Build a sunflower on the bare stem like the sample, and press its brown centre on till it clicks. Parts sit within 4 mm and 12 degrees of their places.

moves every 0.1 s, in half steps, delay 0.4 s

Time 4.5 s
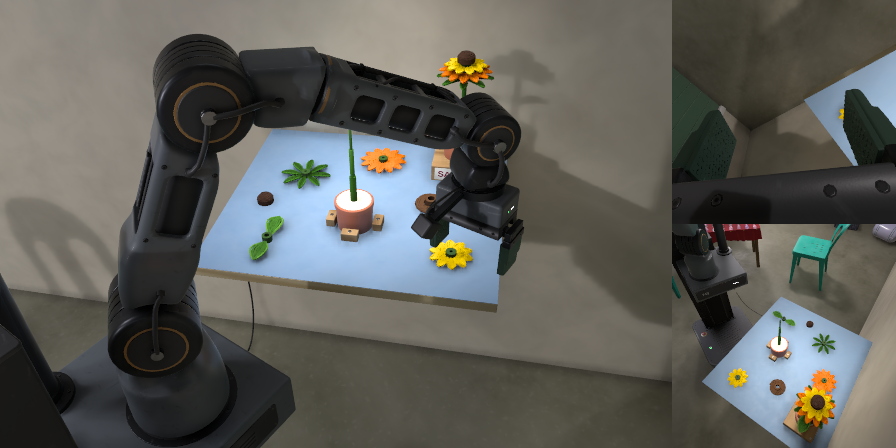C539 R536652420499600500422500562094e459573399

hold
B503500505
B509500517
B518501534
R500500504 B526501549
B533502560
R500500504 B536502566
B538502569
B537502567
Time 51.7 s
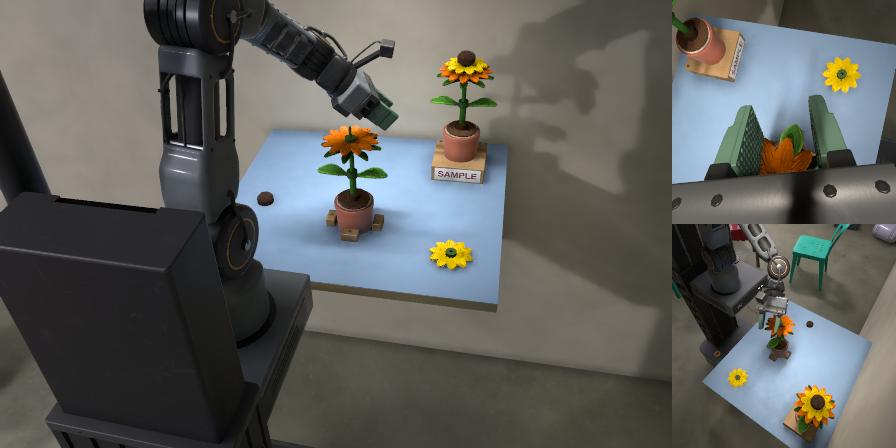C539 R517652518569572508512500401042e451570449

R547600451
R537606450
R527610454500502498500
R520612459
R510600469502500500500
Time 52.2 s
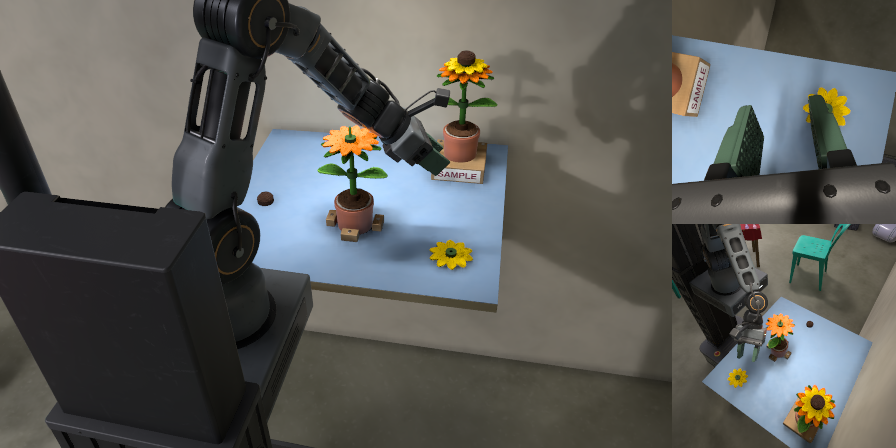C539 R539672506569572507511500401042e465575457

R505582478
R501558488
R500538496
R500518498
hold
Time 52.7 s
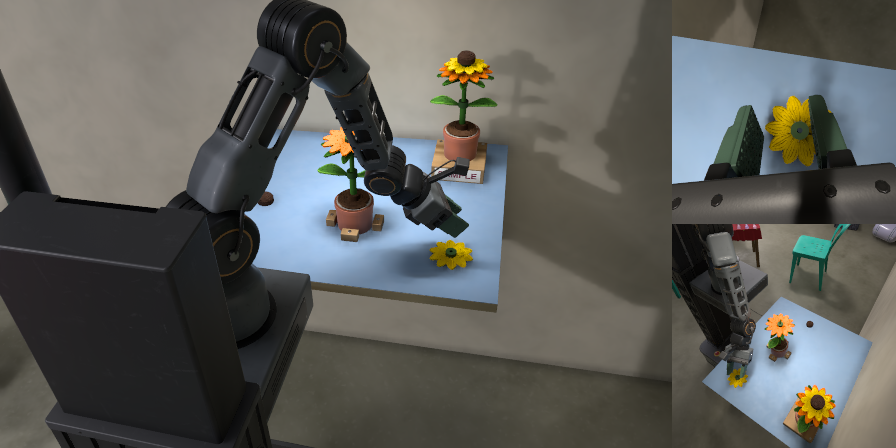C539 R546700494570571507510500401042e483588466

hold
hold
R500508500500500500476
R500516502
R500514502
hold
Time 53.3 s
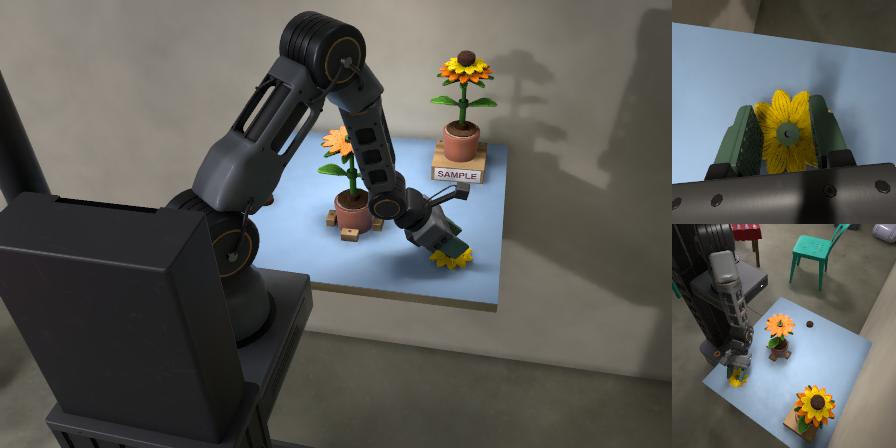C539 R546709492570571507510500401042e488594469

hold
hold
hold
hold
hold
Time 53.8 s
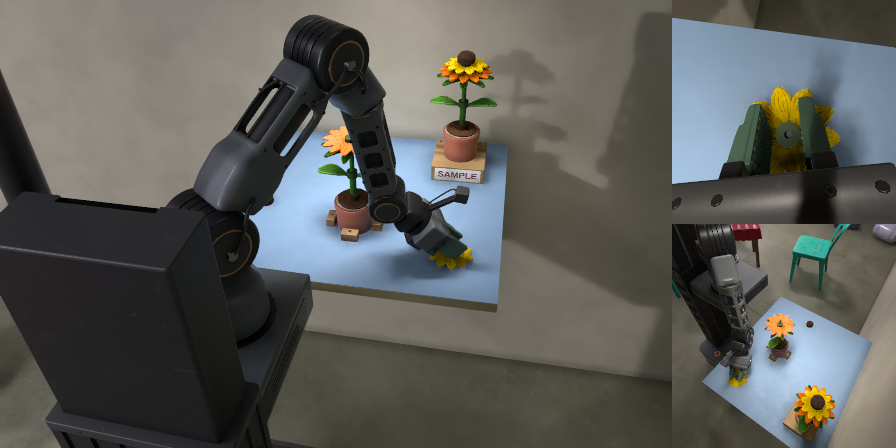C539 R546712493570571507510500401022e489596470

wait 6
R498480500
R498456500
R494428502
R490408505498498500500
R482394507498496500500
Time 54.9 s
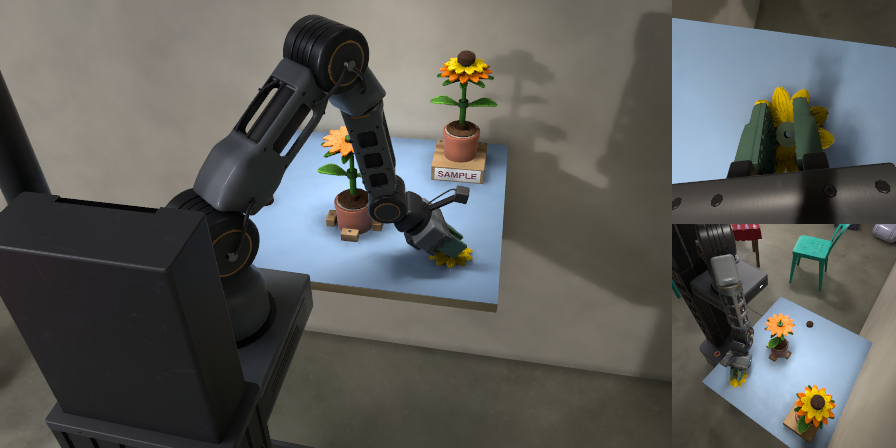C539 R546712492570571507510500401018e489596470

R475388512500494500500
R465388518500492500500
R457390525500492500500
R448398531500492500500
R440404538500492500500
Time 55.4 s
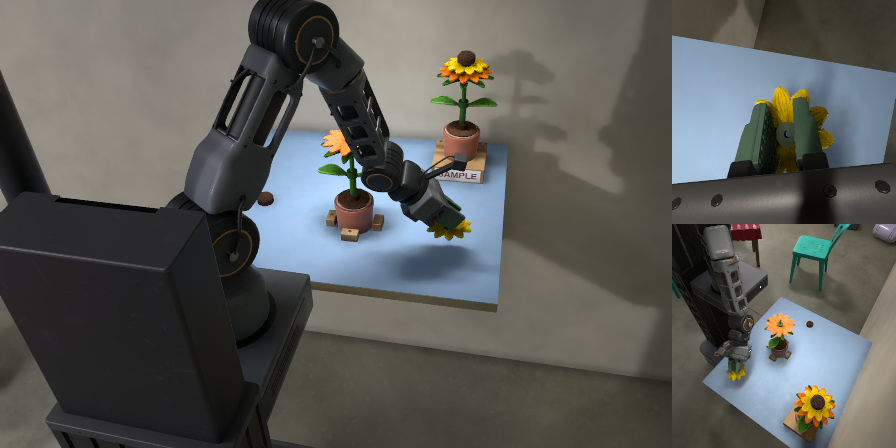C539 R544694493570571508511500401018e477582462

R431414544500492500500
R423424551500492502500
R415436557498492502500
R412450561498492500500
R410468568500492500500
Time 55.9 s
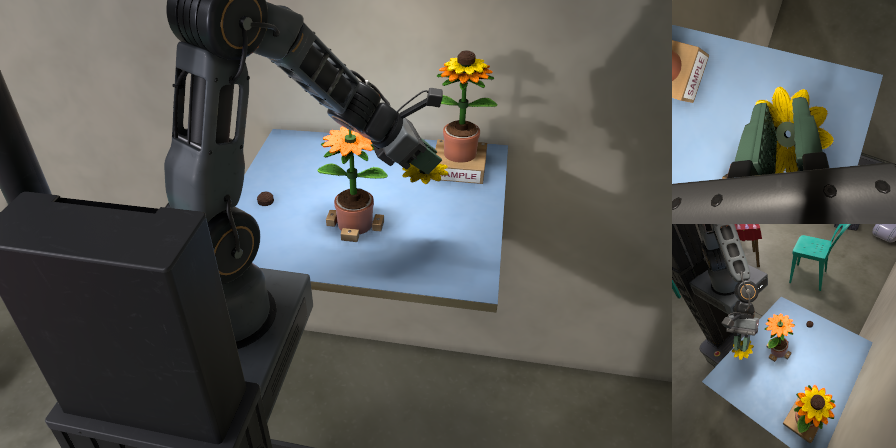C539 R531663501569571514519500402018e455570447

R412486567
R437502552500498500500
R464512530
R485512513
R494508506
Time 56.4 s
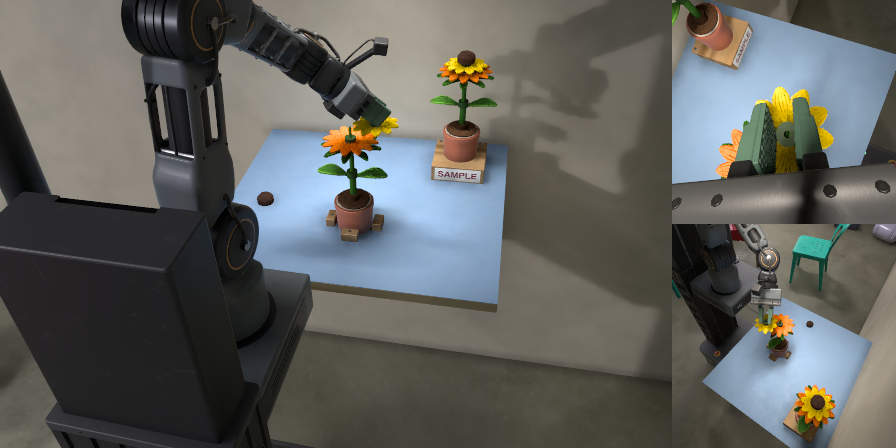C539 R509647516568571519527500404018e446568440

hold
R500502500
hold
hold
R502506500
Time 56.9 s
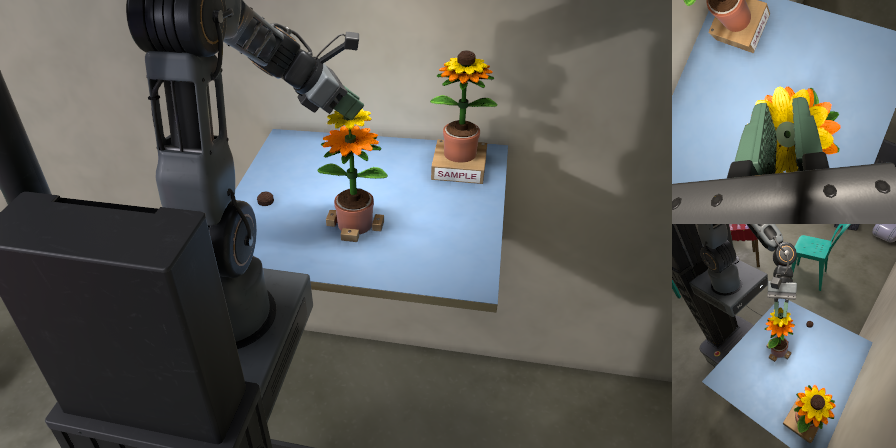C539 R499648524568571519527500404018e446569444

R502512498
R502516498
R500516500
R500520500
R500524500
R500524500
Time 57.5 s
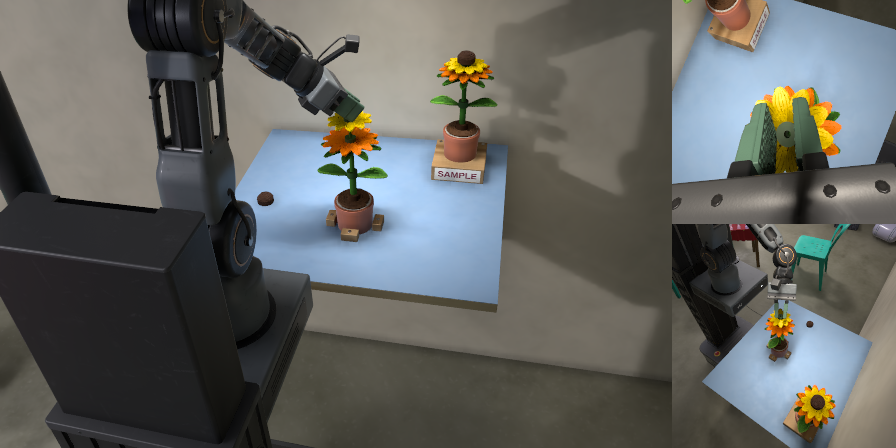C539 R499650524568571519528500404018e446569445

R500522500
hold
hold
R500500500
hold
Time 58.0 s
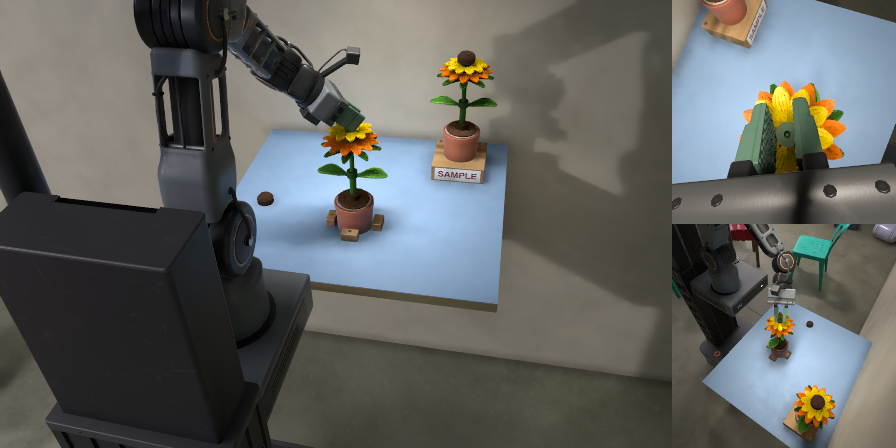C539 R499655524568571519527500404018e447569448

R500500500500500500514
hold
hold
hold
hold
hold
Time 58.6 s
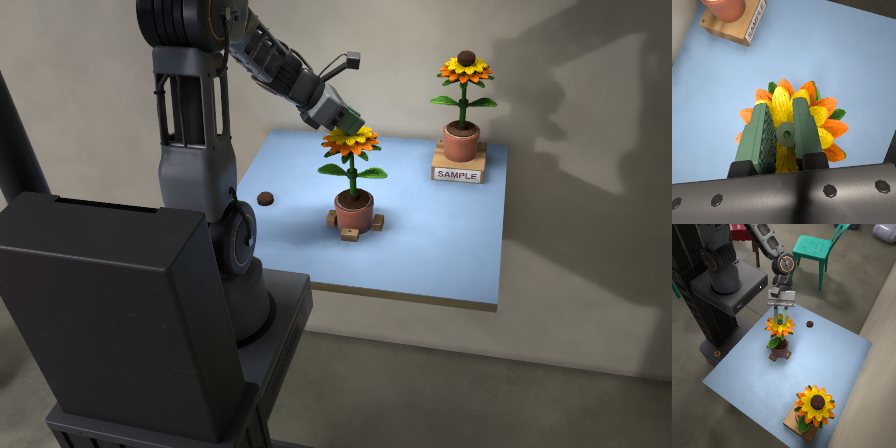C539 R499657524568571519527500404018e447570449

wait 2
R492494498500500500540
R478488499
R452486501
R426490506
R407508518
R398530528498500502500
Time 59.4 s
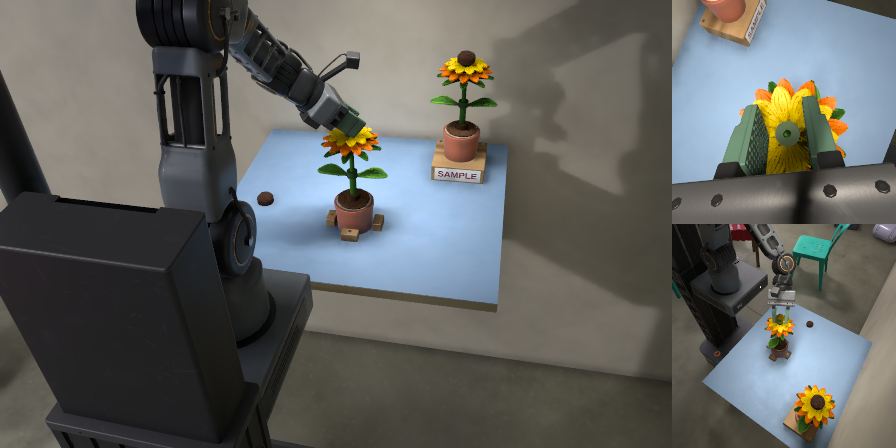C539 R499657524568571519527500404032e447569449

R400550538
R410564543500500502500
R421576545
R429586548
R439592548
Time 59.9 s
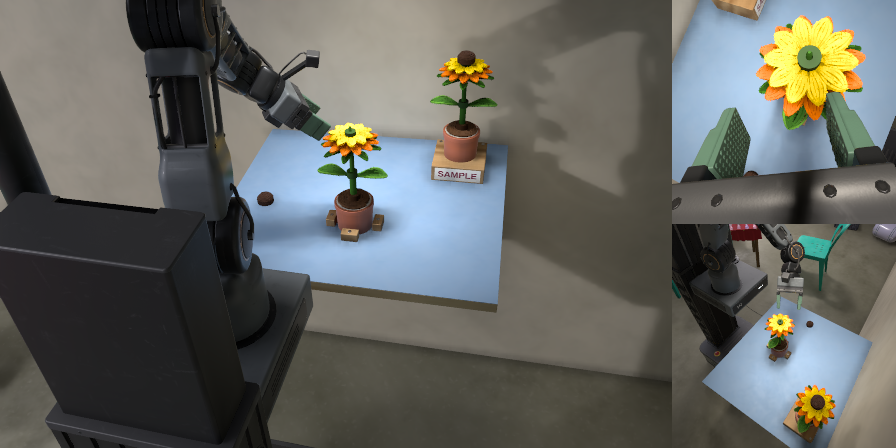C539 R481656526568571519527500404067e443570450

R447600547
R455604545
R462606540500498500500
R474596532
R483578521
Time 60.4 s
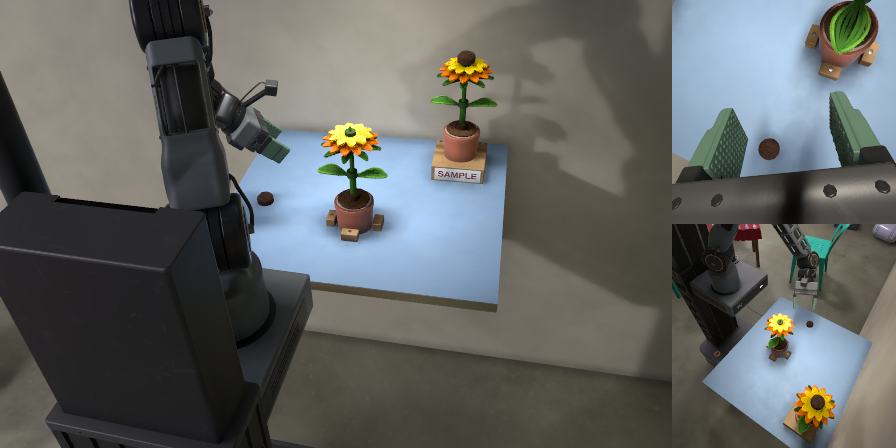C539 R458678539568571519527499404072e435579473

R493554512502500500500
R496534504
R500516502
hold
hold
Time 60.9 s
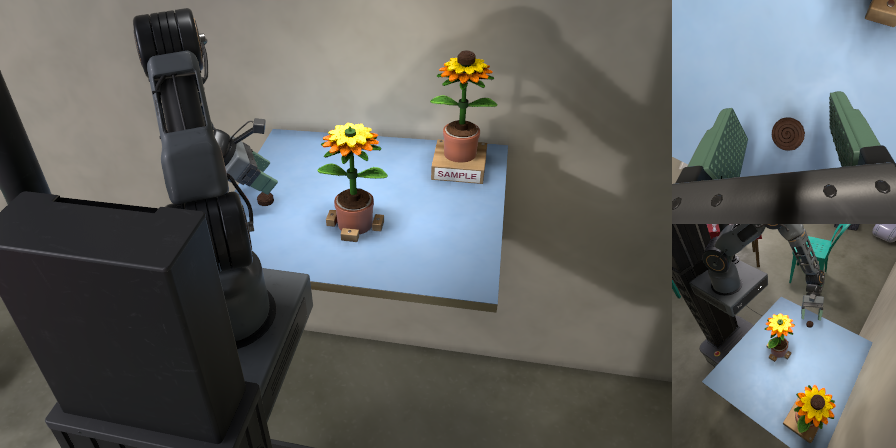C539 R449703548568571519527499404072e427597492

hold
R500512498500500500461
R500526498
R500526500
R500518500
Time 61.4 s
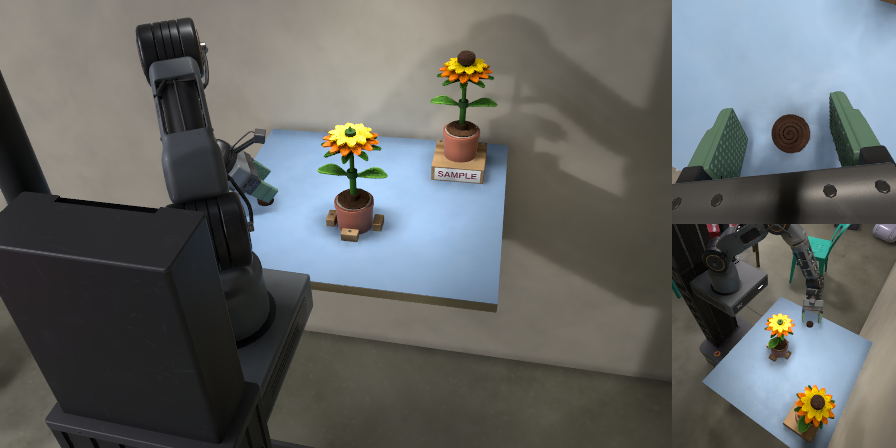C539 R448708549568571519527500404072e426601494

hold
R500504500
hold
hold
hold
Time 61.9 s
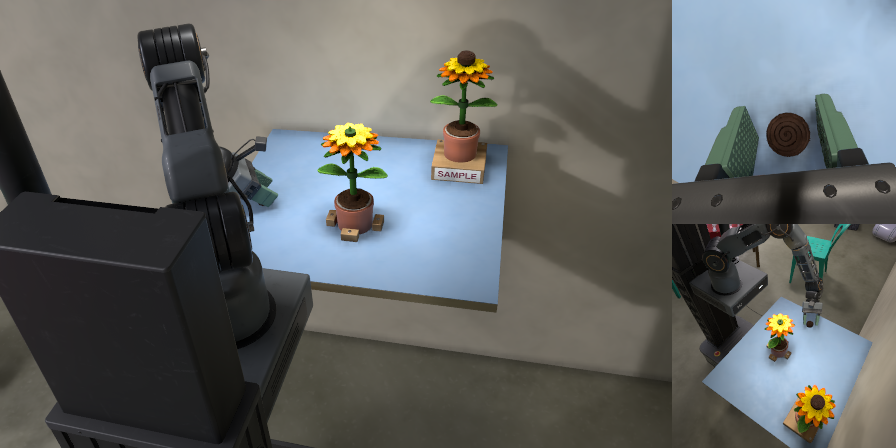C539 R448713549568571519527500404047e426604496

hold
R500500498500500500497
hold
R500500500500500500496
R500500500498500500508
hold
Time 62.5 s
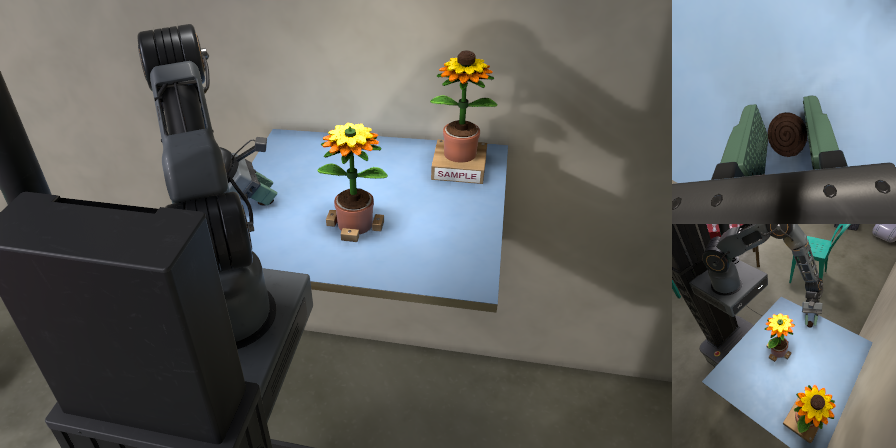C539 R448713549568571519527500404034e426605497

R500502500500500500490
hold
hold
hold
hold
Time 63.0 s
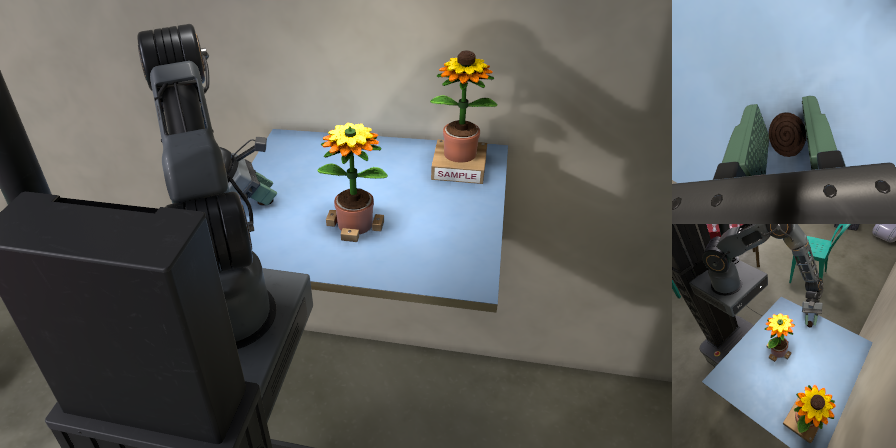C539 R448713549568571519527499404032e426604497

R500500500500500500503
hold
hold
hold
hold
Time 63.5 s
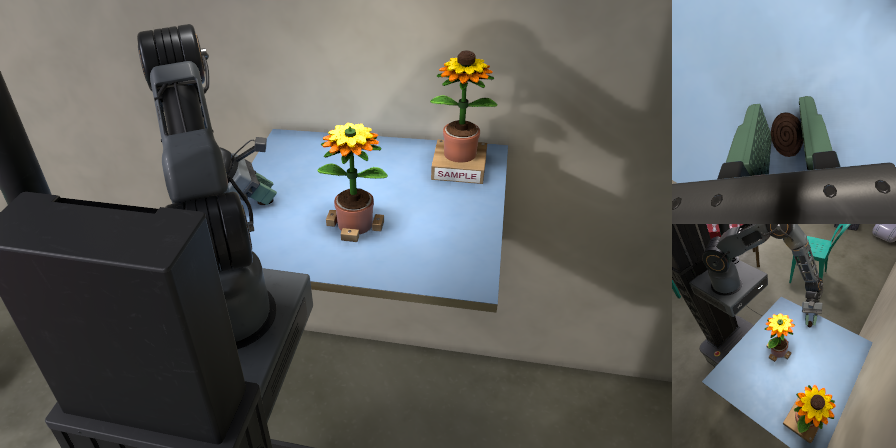C539 R448713549568571519527499404027e426605497

R500480500500500500497
R502456500
R506428496
R512408493500500500509
R519394487
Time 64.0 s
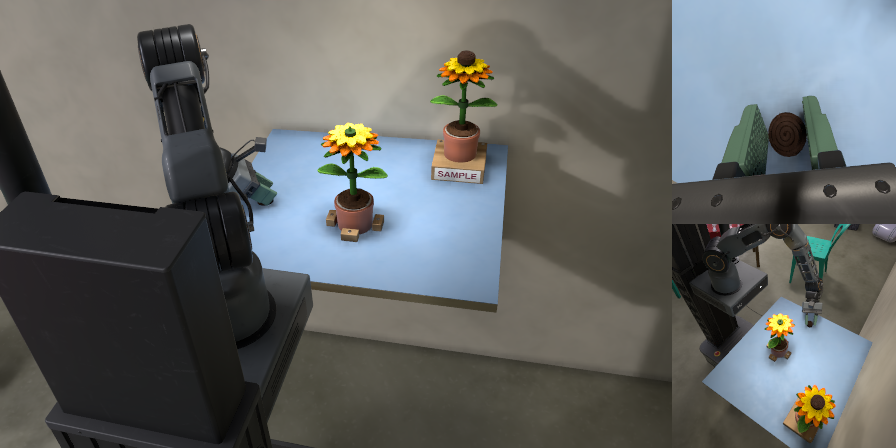C539 R448713549568571519527499404033e426605497

R527388482
R537392478
R546394473
R558400468
R566408466
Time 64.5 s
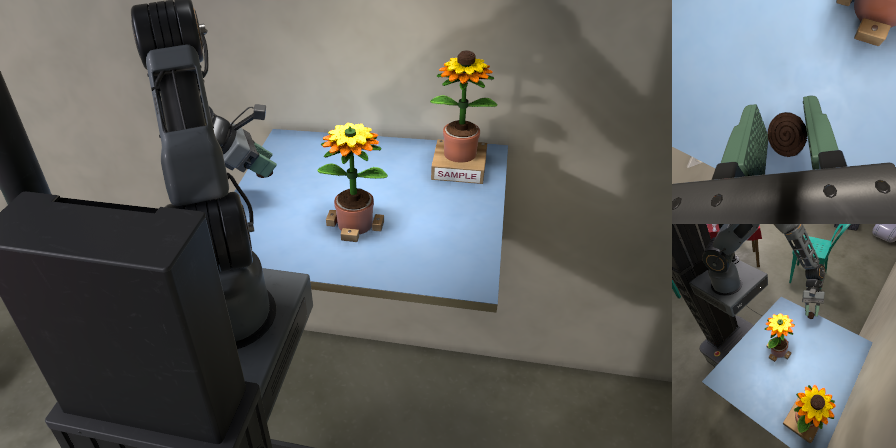C539 R451690547568571519528500404034e429590486

R574414463
R580424459
R590436459
R596448456
R600464456
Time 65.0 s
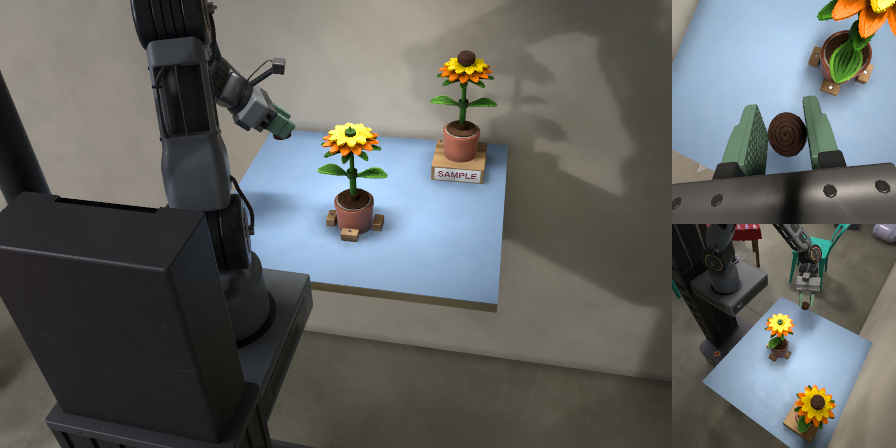C539 R466663539568571519528500404033e438575465

R596478458
R570496472
R539508486
R518512495
R506508498
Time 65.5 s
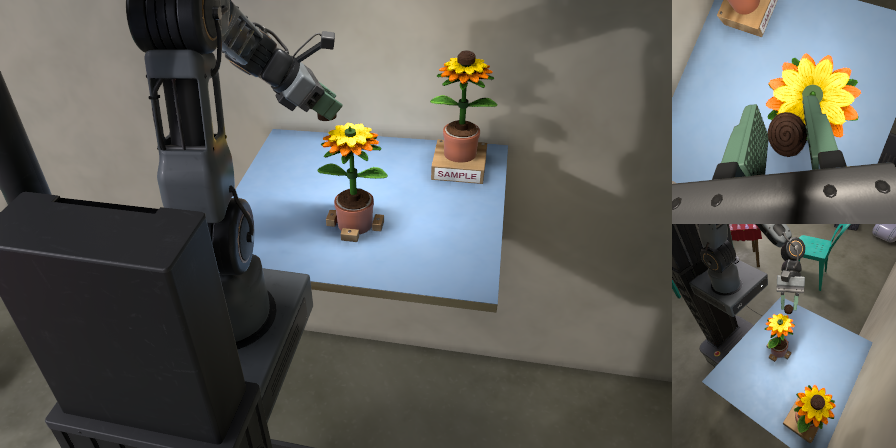C539 R491648527567571519528500404033e444569446

R500504500
hold
hold
hold
R500506500
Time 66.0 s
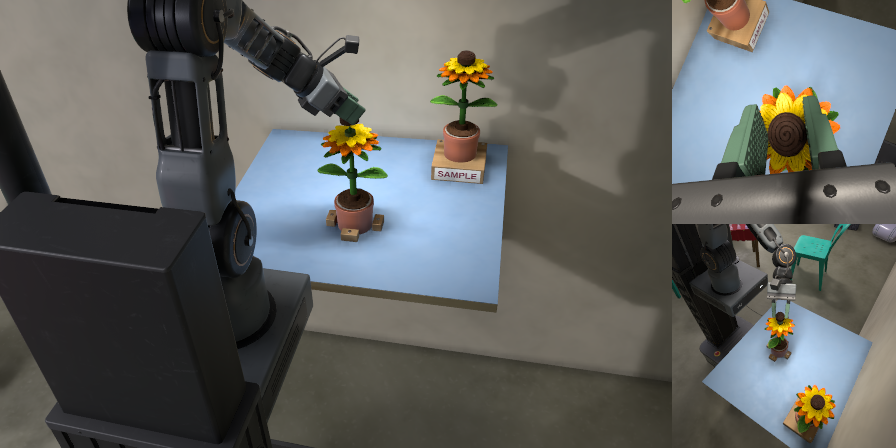C539 R499650523568571519528500404033e446569444

R502512500
R502516500
R500516500
R500514500
R500512500
R500508500
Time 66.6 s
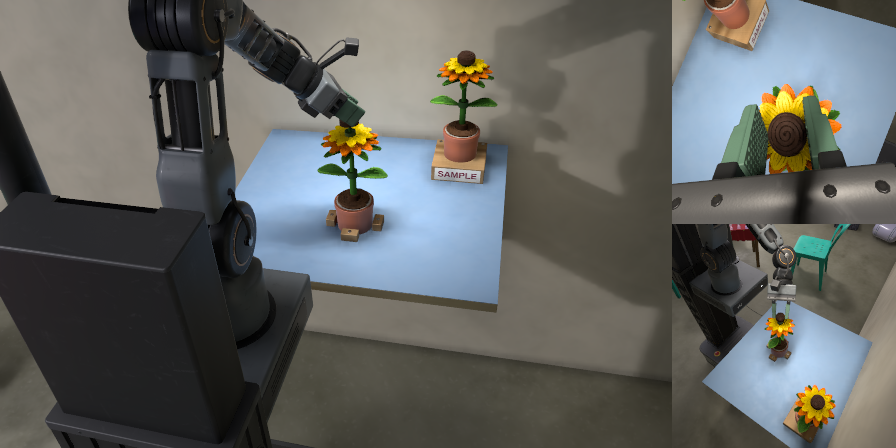C539 R499651524568571519528500404033e446569445

hold
hold
R500500500500500500510
hold
hold
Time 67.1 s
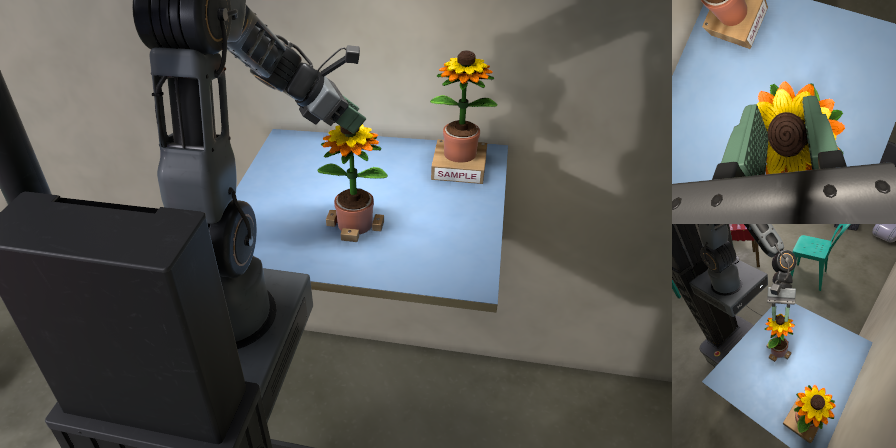C539 R499654524568571519528500404033e447569447

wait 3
R500498500
R500488500
R500478500
R500478500
R500484502
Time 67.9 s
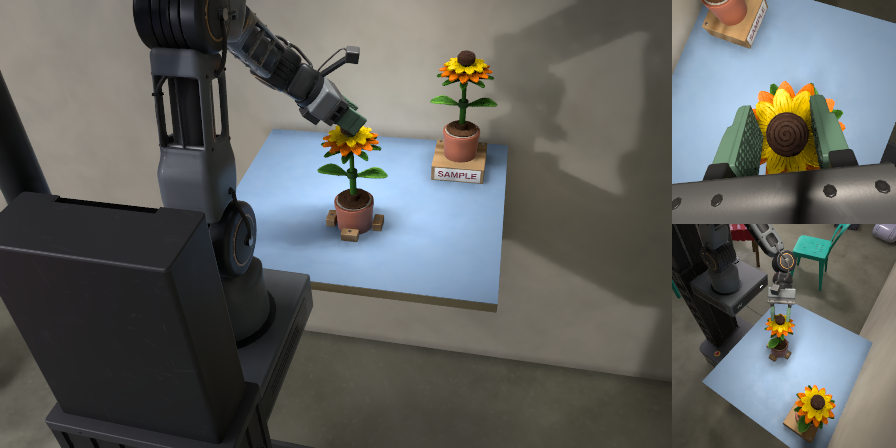C539 R499654524568571519528500404043e447569447

R500490502
hold
hold
hold
R502478500500500500540
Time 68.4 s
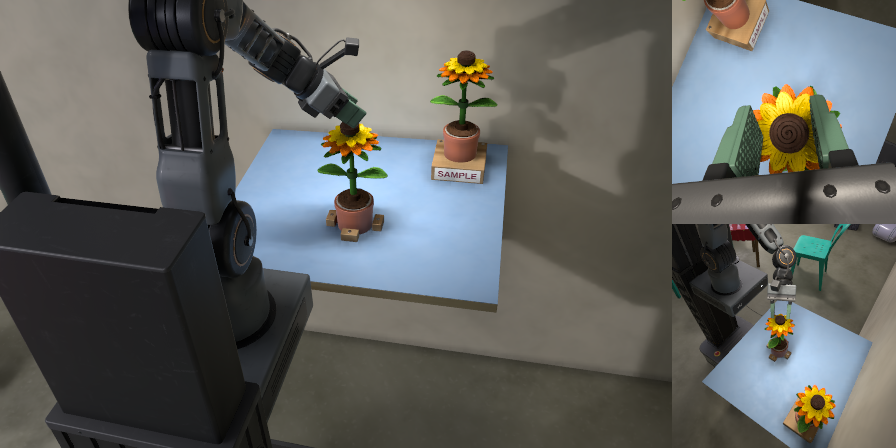C539 R499650524568571519528500404043e446569445

R500452500500500500540
R494428496500500500540
R484416495500500500540
R465412490500500500540
R451416485500500500540
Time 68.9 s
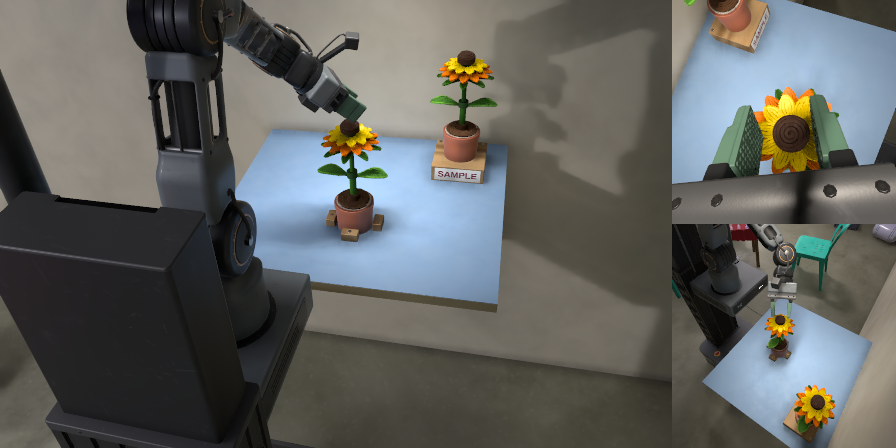C539 R499648524568571519528499404043e446568444

R451436487500500500532
R463460490
R482482495
hold
hold
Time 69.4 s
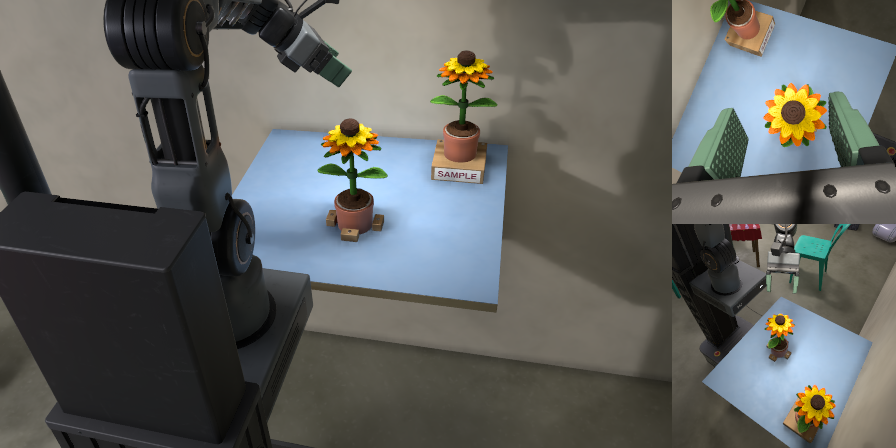C539 R491625522568571520528500404075e442567432

hold
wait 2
R512514503500500500460
R524530507500500500460
R537552512500500500460
R545568513
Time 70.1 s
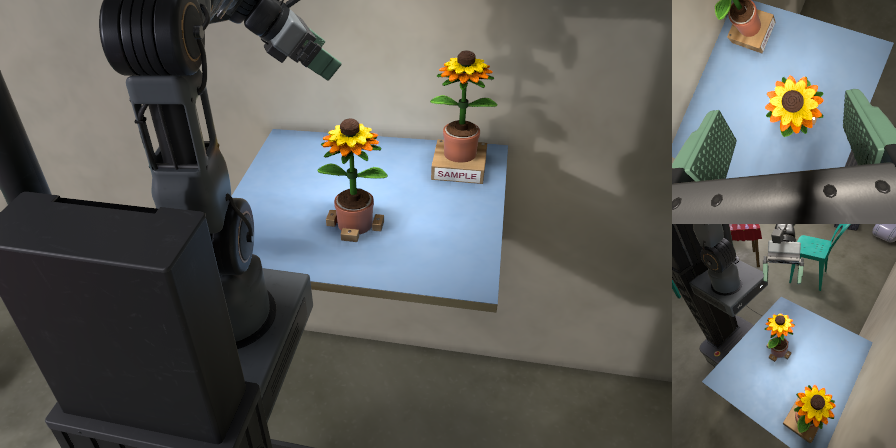C539 R487621521568571519528500404094e442568428

R541580512500500500460
R531582508500500500460
R518572505500500500460
R508556504500500500460
R502536500500500500460
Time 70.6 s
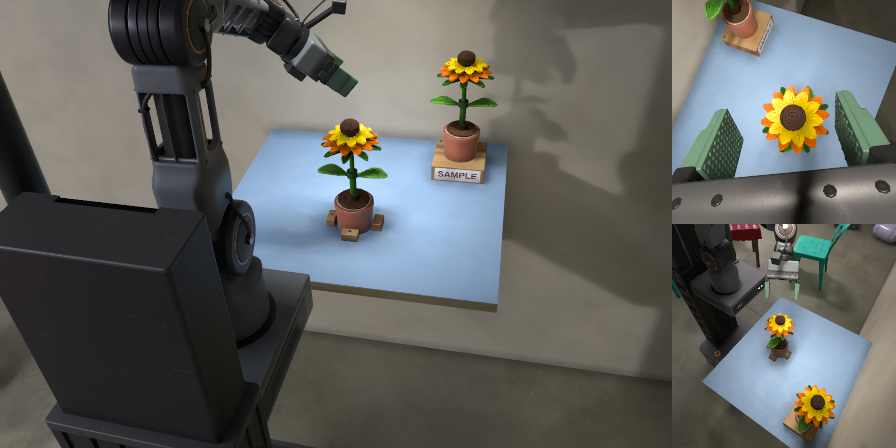C539 R496634523568571519528500404076e443568435

R500520500
R500510500
hold
hold
hold
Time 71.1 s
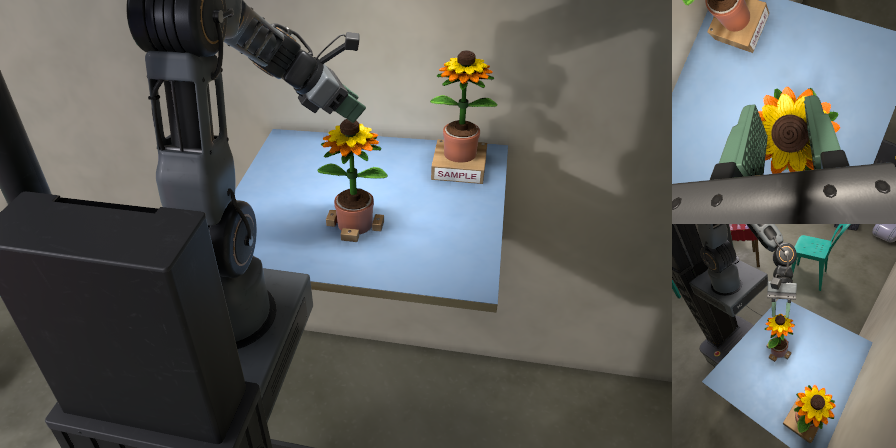C539 R499649524568571519527499404031e446569444

R500504500
R500508500
R500510500
R500510500
R500514500
R500518500
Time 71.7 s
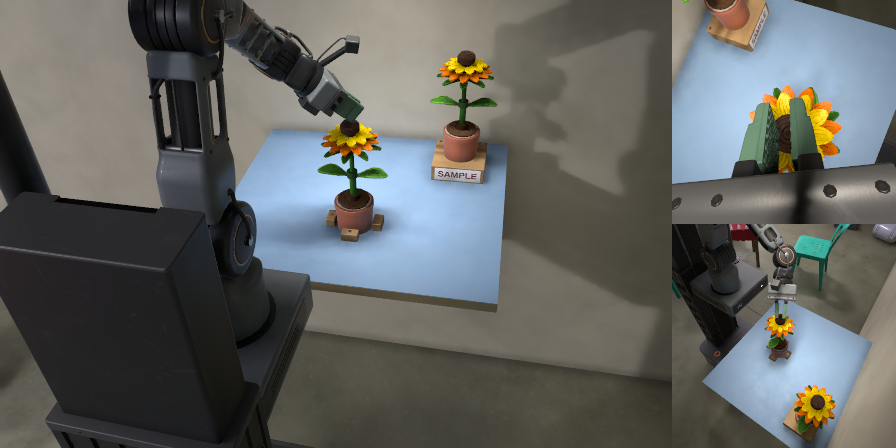C539 R499650524568571519527499404014e446569445

hold
hold
hold
R502522500
R502526500
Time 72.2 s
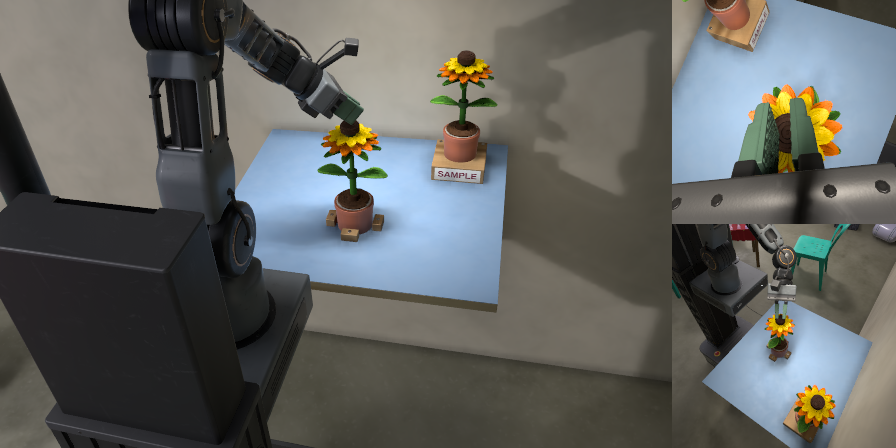C539 R499651524568570519528500404014e446569446

R502530500
R504534502
hold
hold
hold
R504510500498500504540
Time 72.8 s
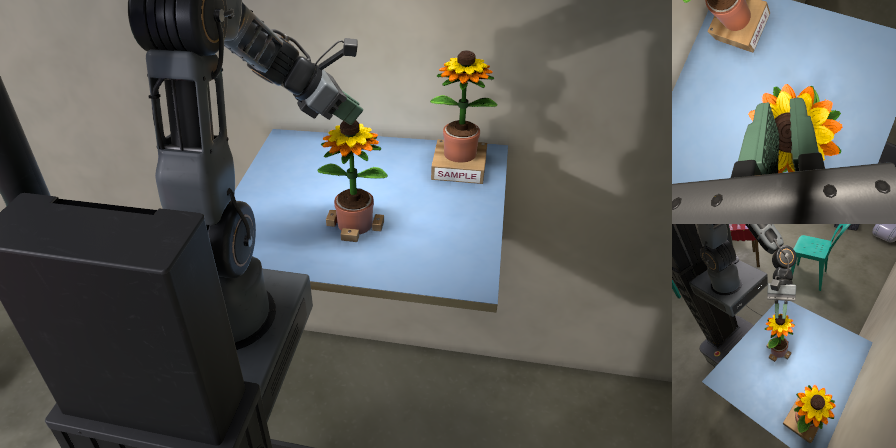C539 R499651524569570520528500404014e446569446

R502484500498500504540
R496448500498500502540
R486418495500500500540
R465410488500500500540
R451414485500500500540
R451436487500500500540
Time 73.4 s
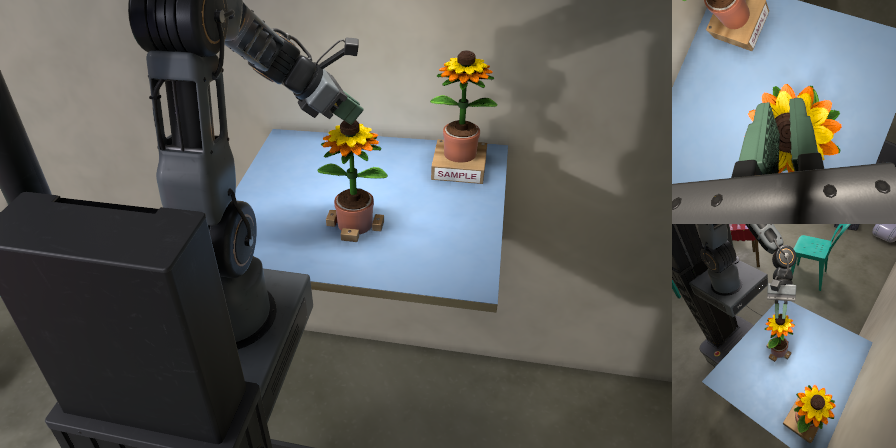C539 R499651524568571519528500404014e446569444

R463460490500500500540
R482482495500500500540
R494494498500500500537
hold
hold
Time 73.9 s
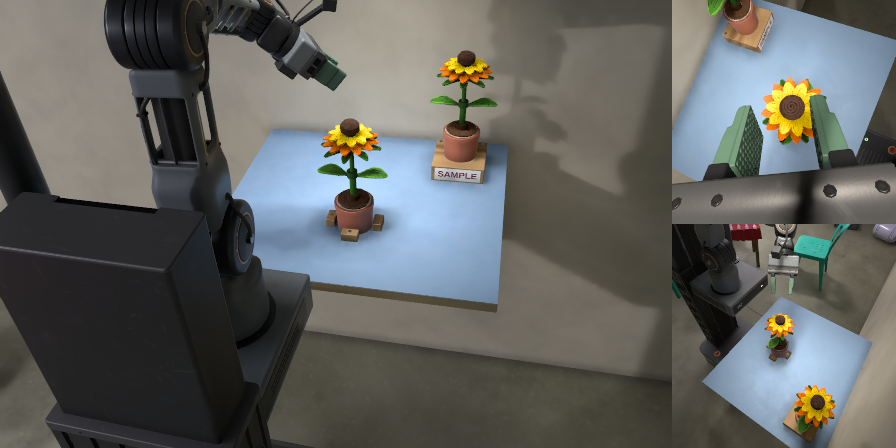C539 R489628521568571519528500404048e442568431

hold
hold
hold
hold
hold
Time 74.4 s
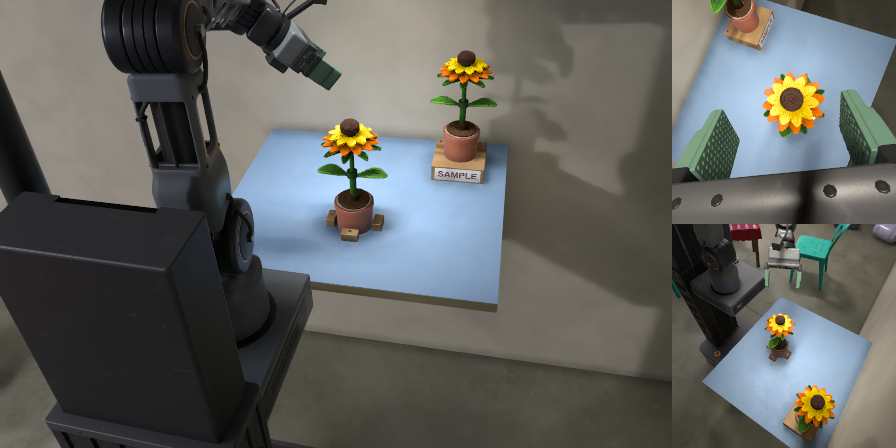C539 R487626521568571519528499404088e442568430

hold
hold
hold
hold
hold
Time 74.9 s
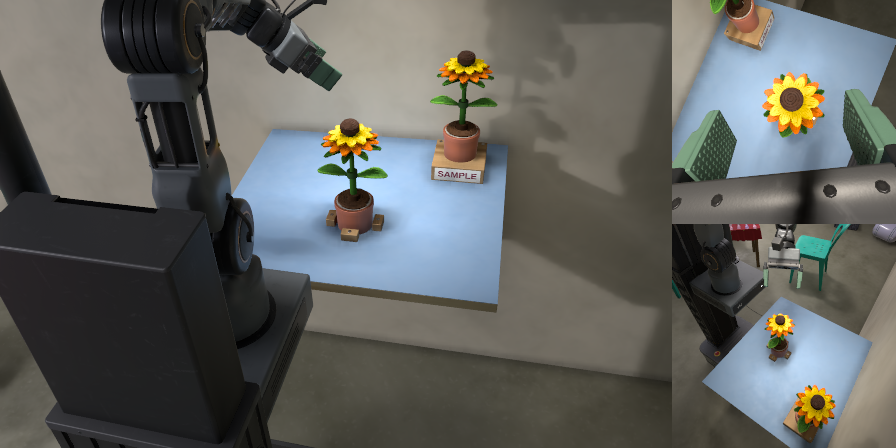C539 R487626521568571519528500404094e442568430

hold
hold
hold
hold
hold
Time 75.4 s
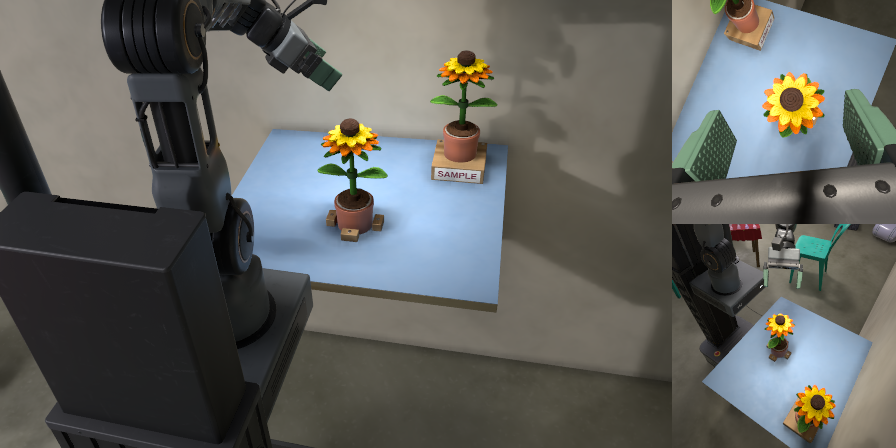C539 R487626521568571519528500404094e442568430

done
